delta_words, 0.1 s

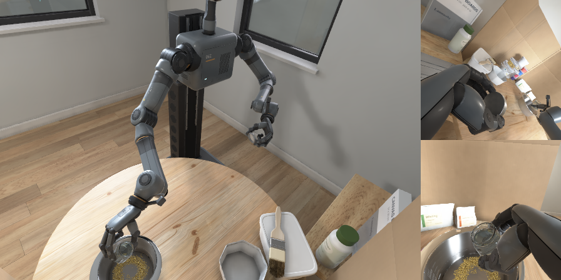R -211 741 314, 8 77 -63, -81 -32 -49, 42, tips 16 16 123, 26 73 125, 6 76 125, -14 43 57. L 245 654 795, -84 17 -51, -54 -16 83, 42, tips 18 -16 124, 26 -75 125, 6 -73 124, -14 -42 57. Camera 846, 5 65 76, 100 -8 0

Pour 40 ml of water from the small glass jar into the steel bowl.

R left 3 down 1 away 1 tipaway 2 tipleft 9 close 14t504536489i498481495m500480494r500500500 L right 1 up 1 away 3 tipnear 6 cw 3 tipright 6 close 15t502474495i499513498m500512496r500501500
